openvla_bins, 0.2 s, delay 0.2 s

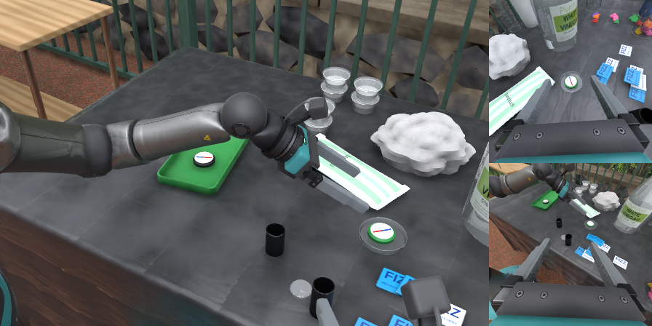R 126 150 497, -2 -14 99, 100 2 2, 80. L 184 40 812, 81 48 33, -3 61 -79, 80. Camera 647, 0 -79 -61

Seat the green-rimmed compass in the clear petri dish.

done
